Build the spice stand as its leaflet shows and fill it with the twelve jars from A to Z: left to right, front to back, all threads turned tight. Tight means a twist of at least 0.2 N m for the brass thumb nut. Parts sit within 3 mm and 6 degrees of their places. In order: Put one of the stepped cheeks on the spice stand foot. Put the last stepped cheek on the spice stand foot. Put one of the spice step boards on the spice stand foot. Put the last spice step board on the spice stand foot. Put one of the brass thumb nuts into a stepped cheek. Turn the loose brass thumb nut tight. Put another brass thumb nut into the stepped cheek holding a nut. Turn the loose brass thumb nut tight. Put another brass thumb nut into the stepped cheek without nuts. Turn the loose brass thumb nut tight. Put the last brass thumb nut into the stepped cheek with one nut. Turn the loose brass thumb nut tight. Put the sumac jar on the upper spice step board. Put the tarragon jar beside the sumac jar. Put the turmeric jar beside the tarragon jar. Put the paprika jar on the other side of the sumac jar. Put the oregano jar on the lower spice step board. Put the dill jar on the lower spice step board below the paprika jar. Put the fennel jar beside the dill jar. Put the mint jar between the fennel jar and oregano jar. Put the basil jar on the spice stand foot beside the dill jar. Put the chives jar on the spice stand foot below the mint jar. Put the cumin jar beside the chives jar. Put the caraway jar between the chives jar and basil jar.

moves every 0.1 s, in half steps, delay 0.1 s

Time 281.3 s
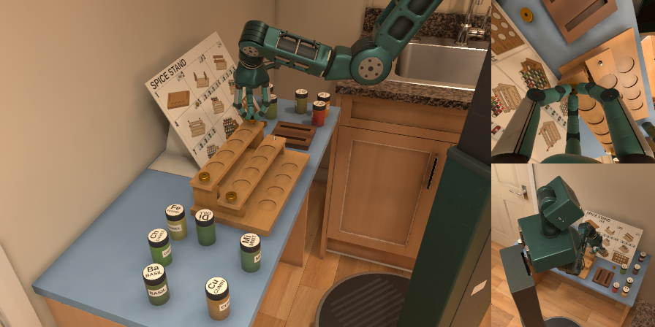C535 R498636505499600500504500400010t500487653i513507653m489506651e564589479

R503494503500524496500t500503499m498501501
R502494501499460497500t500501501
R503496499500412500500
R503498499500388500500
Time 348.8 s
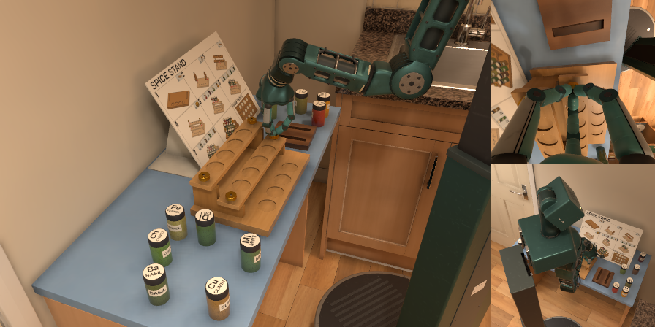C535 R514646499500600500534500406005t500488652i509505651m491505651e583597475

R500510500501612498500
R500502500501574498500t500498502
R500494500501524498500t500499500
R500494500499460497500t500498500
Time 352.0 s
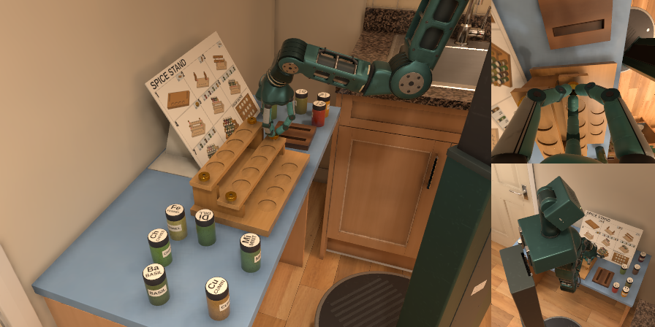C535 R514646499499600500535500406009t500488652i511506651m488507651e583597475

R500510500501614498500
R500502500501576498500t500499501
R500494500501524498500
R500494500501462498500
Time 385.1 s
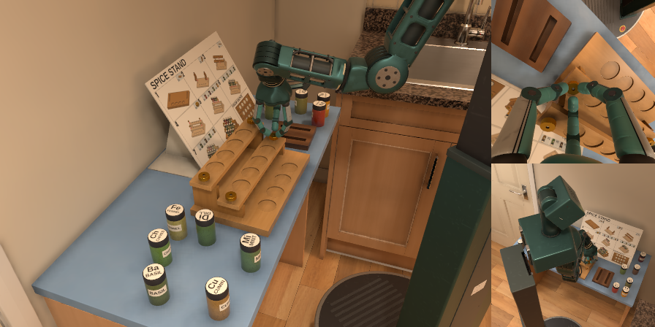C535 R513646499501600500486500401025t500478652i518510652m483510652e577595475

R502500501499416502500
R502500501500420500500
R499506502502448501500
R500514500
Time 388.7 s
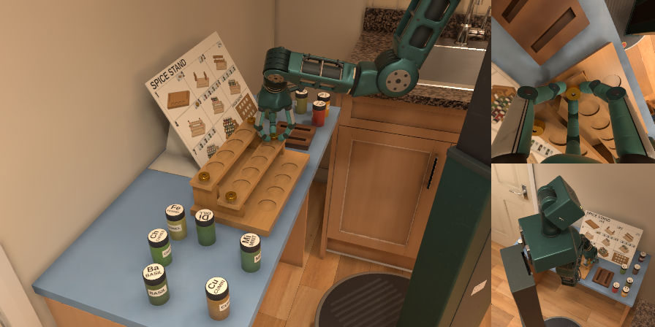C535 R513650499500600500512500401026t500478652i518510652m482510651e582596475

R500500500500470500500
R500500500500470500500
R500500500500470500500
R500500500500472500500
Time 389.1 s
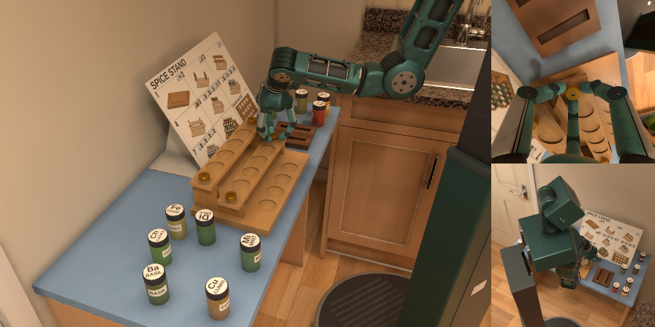C535 R514650499500600500533500406025t500478652i518510651m483510651e585597475

R500500500500482500500
Rm499500500
R500500500
hold
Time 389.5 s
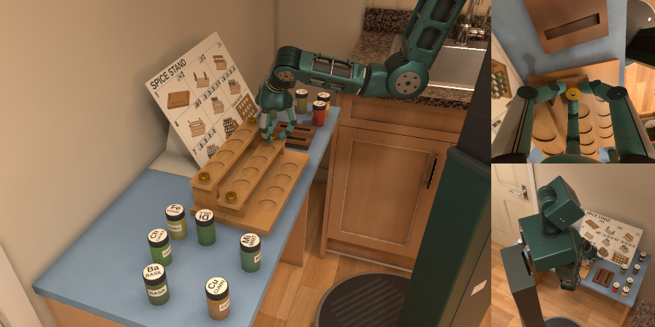C535 R514650499500600501543500410026t500478652i518510651m482510651e586597475

Rt500502500i500500501m500500501
Rt500504500i498499501m502499501
Rt500504500i498499501m502499501
Rt500502500i497498500m503498500
Rt500499500i499499500m501499500
Rt500509496i489494495m511494495
R500500500500502500500t500519490i478487486m522487486
R500500500500512500500t500526485i471483478m530483478
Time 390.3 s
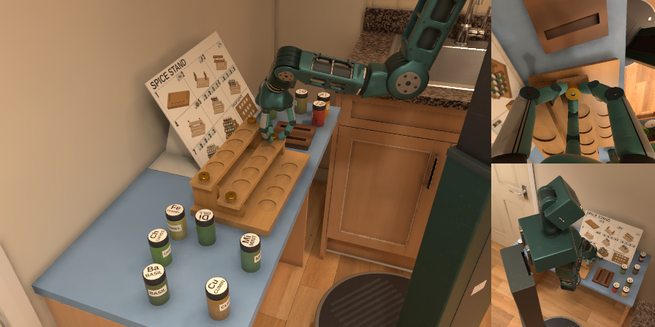C535 R514650499500600500542500409019t500482652i516509652m484509652e586597475

R500500500500524500500
R500498500500530500500t500523487i472484480
R498498499500532500500
R498498499500532500500
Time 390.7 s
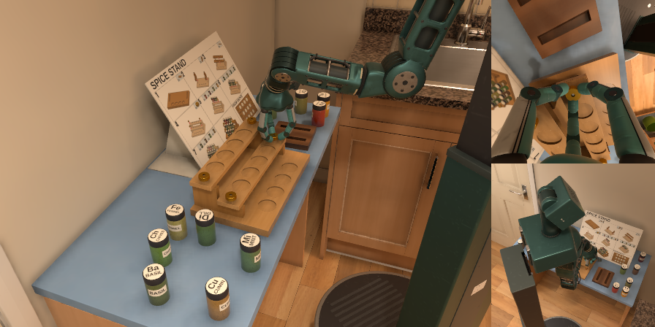C535 R514650499500600500525500403018t500483651i514508651m484509651e583597475

R498498499500532500500
R498498499500534500500
R496498500500532500500
R496498500502522501500
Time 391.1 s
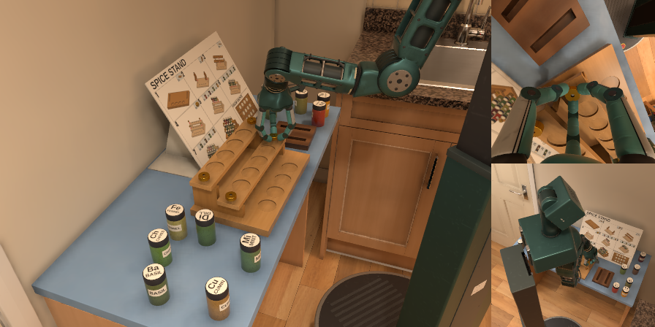C535 R514650499500600500506500400018t500483651i514508651m484509652e581596475

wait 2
Ri474485481
Rt500515492i482490489m520488487
Rt500504499i495497498m505497498
R497500501500500500500t500499500i501500500m499500500
Rt500499500m499501500
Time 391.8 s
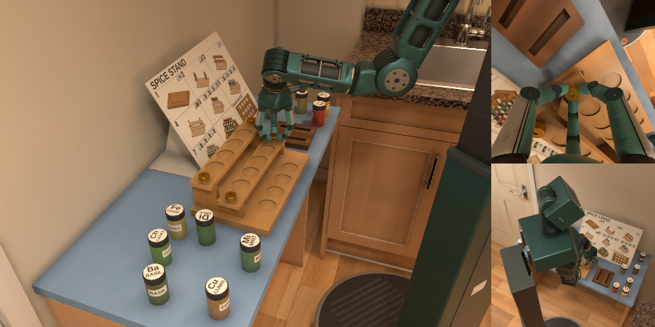C535 R514650499500600501500501400021t500481652i516509652m483510652e579596475

Rt500499499i501500499m498501500
R499500502500498500500t500499499
R500500500500494500500m499501500
R500500500500484500500
R500500500500476500500
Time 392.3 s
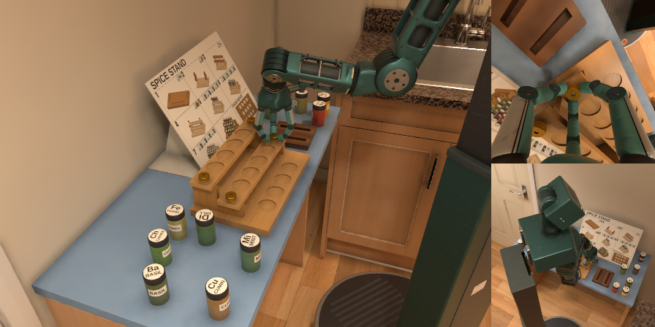C535 R514650499500600501503501400025t500480651i518510651m481511652e580596475

R500500500500470500500
R500500500500470500500
R500500500500470500500
R500500500500470500500
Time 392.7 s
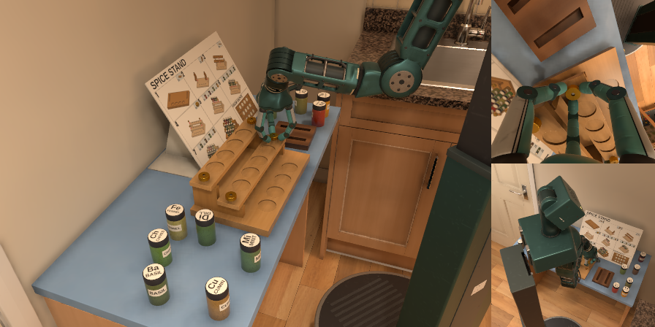C535 R514650499500600501524501403025t500479651i517510651m481511652e584597475

R500500500500468500500
R500500500500472500500
hold
hold
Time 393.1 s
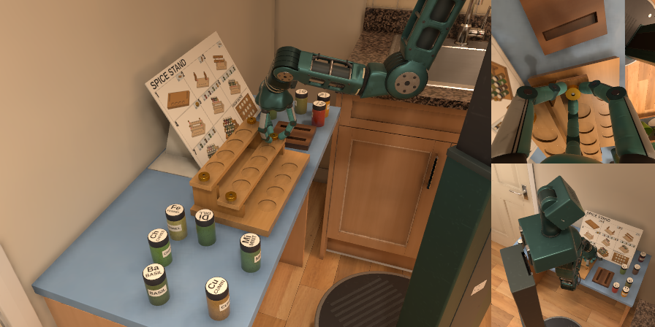C535 R514650499500600501543500410025t500479651i517510651m481511652e586597475

hold
Rt500501502i500500502m502499501
Ri499499502m503498501
Rt500503501i498499501m504498500
Rt500500499i496498500m505497500
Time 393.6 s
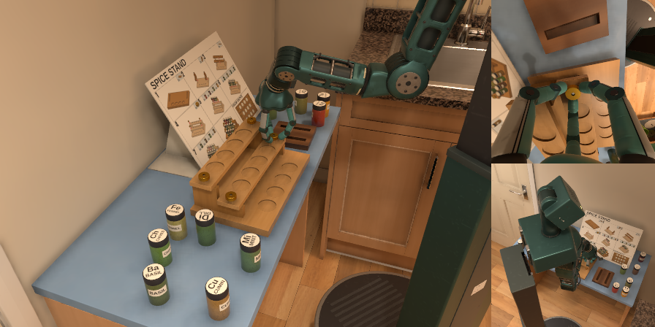C535 R513650499500600501543501410022t500480653i517510653m483510653e586597475

Rt500502499i498499499m502499499
R500502500500504500500t500511495i487492493m513492493
R502502501500512500500t500521490i476486484m524486484
R500500500500522500500t500526485i469482477m531482477
R500500500500530500500t500525486m530483478
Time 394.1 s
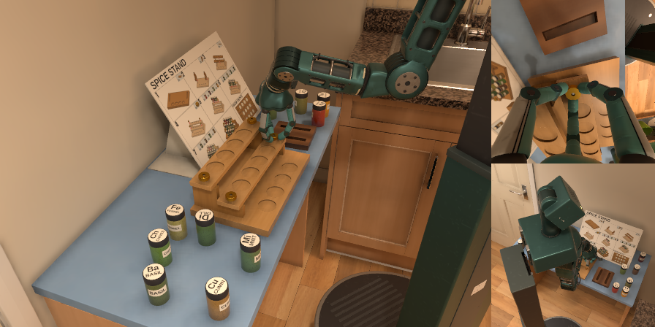C535 R514650499500600500536500407018t500482652i515509652m485509652e585597475

R500500500500532500500
R500500500500532500500
R500500500500532500500t500523487
R498500499500532500500
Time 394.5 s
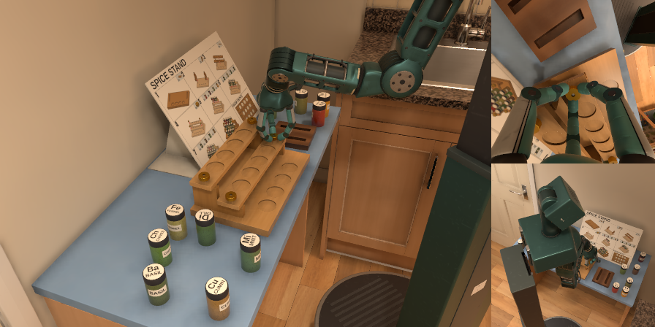C535 R514650499500600500514500401018t500484651i514508652m484509652e582596475

R496500500500532500500
R496500500500522500500i472484479
hold
hold
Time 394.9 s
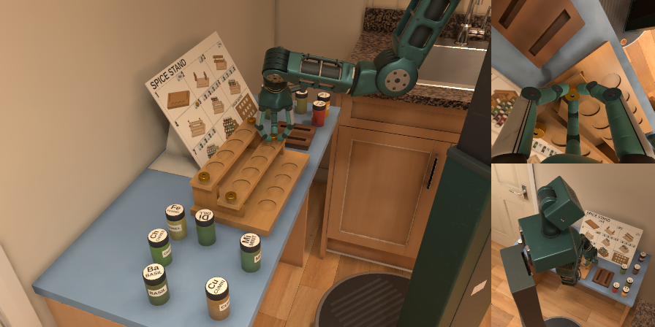C535 R514650499500600500500500400018t500483651i514508651m483510652e580596475

R496500500t500517491i478488485m525486484
Rt500506497i492496496m509495496
Rt500499500i501500500m500500501
R496498500t500499500m499500500
R496492500t500499500i501500500m498501500
R497484501t500499499i501500499m498501499
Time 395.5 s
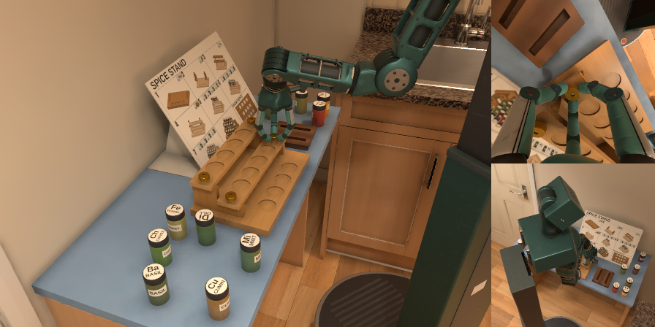C535 R514650499500600500500500400022t500481652i516509652m482510653e579596475

R498472499t500498499i501501499m498501499
R500464500m498501500
R502470501t500498500i502501500
R500480500t500498501i502501501
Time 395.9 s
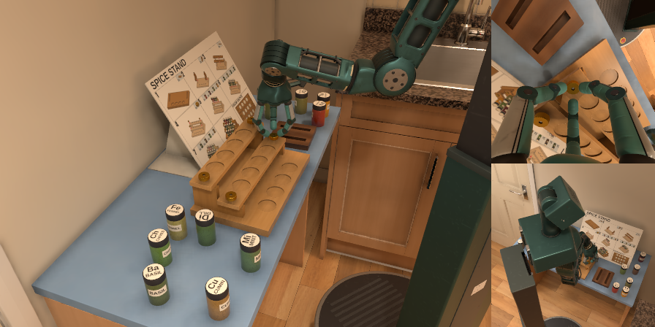C535 R513644499500600500499500400026t500479651i517510651m480511652e579595475

R500492500i502501501
Ri502501501
hold
hold
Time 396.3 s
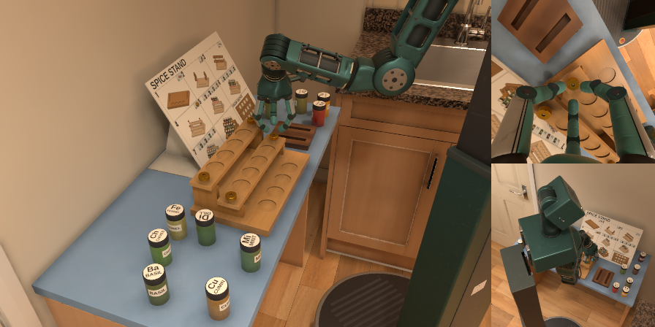C535 R513642499500600500500500400029t500477652i519511652m480512652e578595475

R502492505t500494500i506503500m495503500
R503484512t500489500i509505500m491505500
R510482535500502500500
R518486557
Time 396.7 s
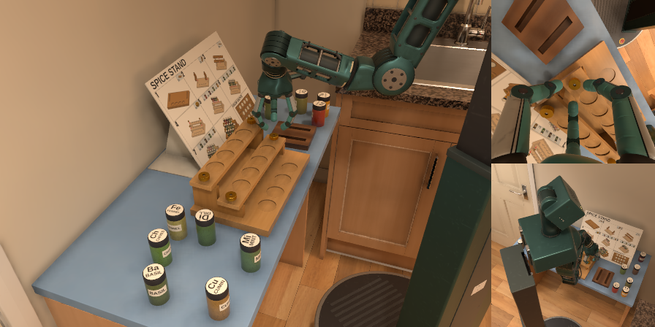C535 R514640502500600500499500400046t500468652i527515653m473516652e578595476

R523494574500502500500
R525500580500502500500i501501500
R522506572
R516506556
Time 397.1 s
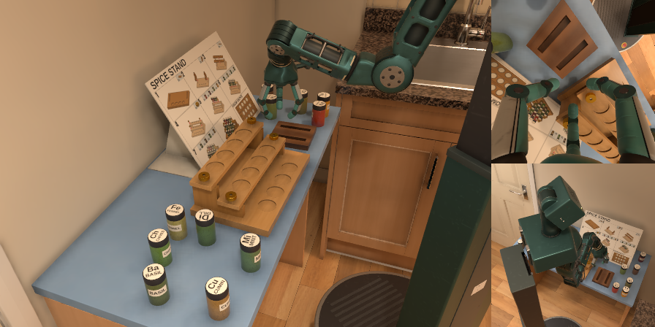C535 R520639517500600500498500400050t500466652i529517653m471517652e581596480

R512504536
R508502521502502501500
R504502511
hold
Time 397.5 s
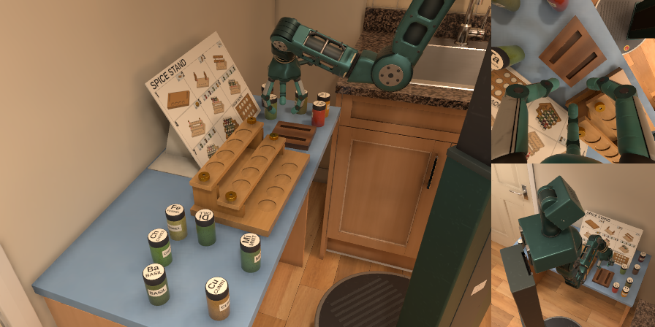C535 R521640523500600500497500400051t500466652i529517653m471517652e581596482

hold
hold
B501500500
B509500500
B523500501
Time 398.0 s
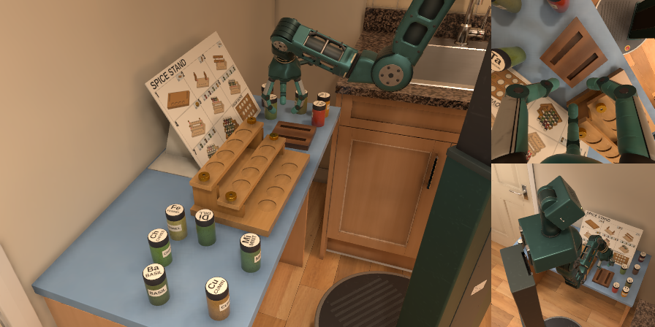C535 R522640524500600501496501400051t500466652i529517653m471517652e581596483

B538500506
B550501514
B558502514
B559502512
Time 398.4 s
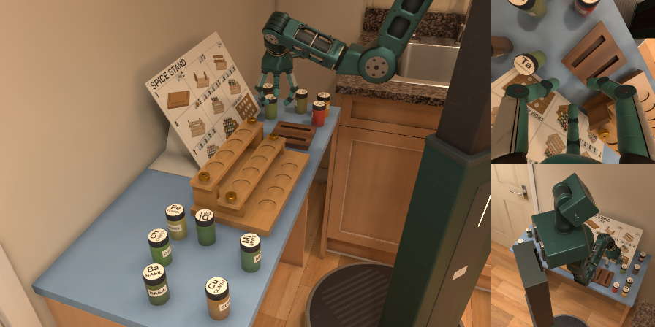C535 R513640541500600500496500400051t500466652i529517653m471517652e572596499

B554502509
B544502507
B530502506
B513502504
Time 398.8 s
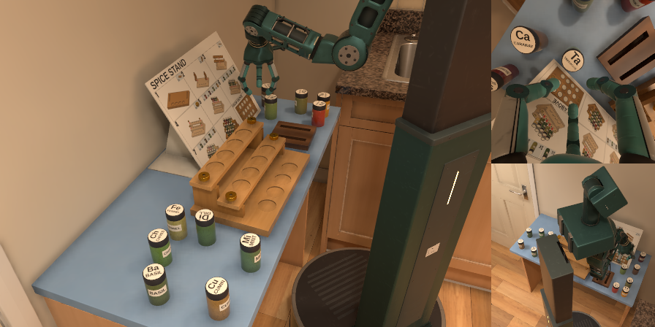C535 R503641557500600500497500400051t500466652i529517653m471517652e563596515

hold
hold
hold
hold
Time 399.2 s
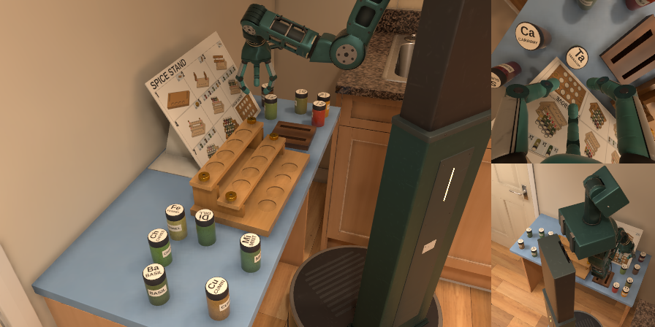C535 R503640555500600501498501400051t500466652i529517653m471517652e563596516

hold
hold
hold
hold
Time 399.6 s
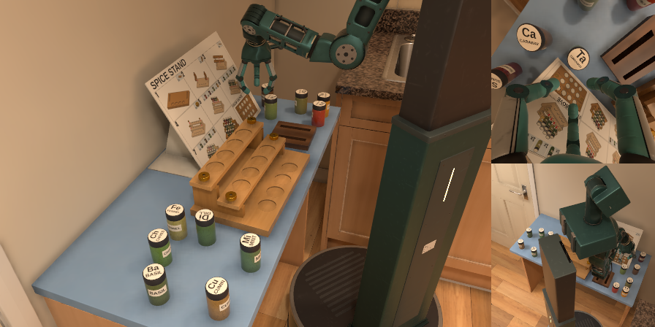C535 R502640557500600500497500400051t500466652i529517653m471517652e563596516

hold
hold
R500498513499500502500 B500500500
R505496528497500503500
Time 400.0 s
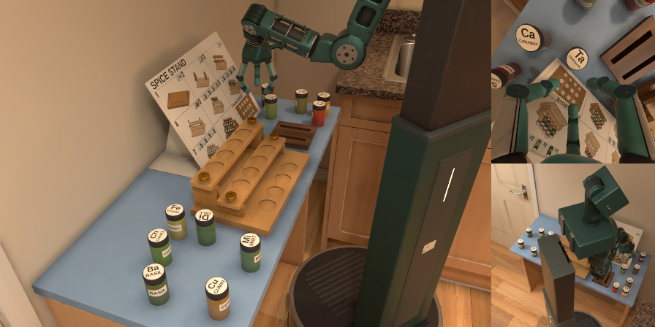C535 R503640556500600500497500400051t500466652i529517653m471517652e563596516

R506490553496502505500
R507486576493502506500
R504484597491502509500
R495484606491502509500
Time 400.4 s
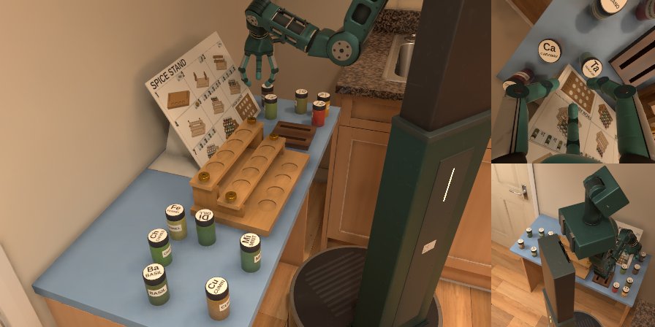C535 R504638571495600495496495400051t500466652i529517653m471517652e561594523

R477484604492502507500
R457486593495502506500
R434494571497502505500
R421504547
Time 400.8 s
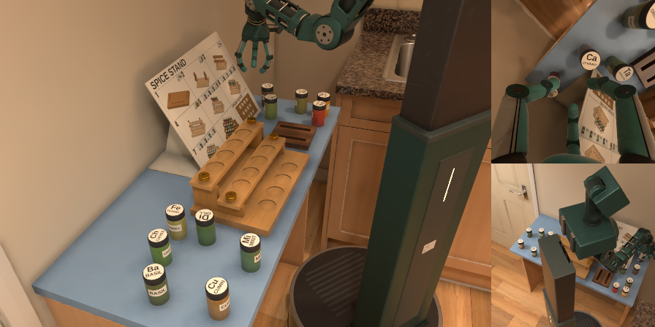C535 R496635590490599490495490401051t500466652i529517653m471517652e551587536

R426520528
R444532516
R469534505
R488526501
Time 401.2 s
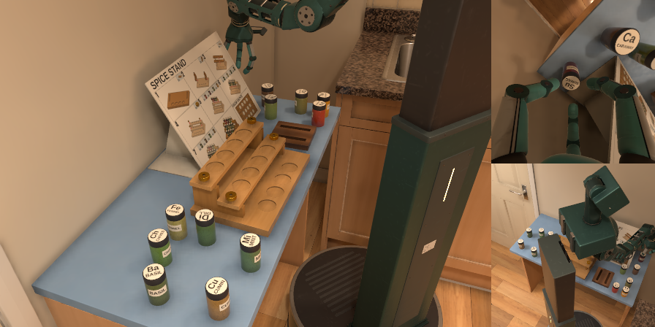C535 R485640595490599490495490401051t500466652i529517653m471517652e543579541

R498514499
hold
hold
hold
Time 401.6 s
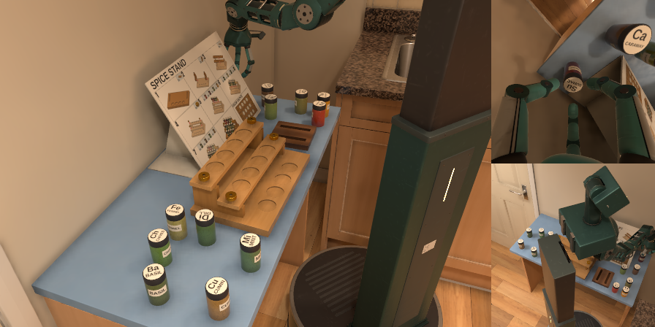C535 R484642595490599491495490401051t500466652i529517653m471517652e541578542

hold
R498510499
R497520497
R495534496
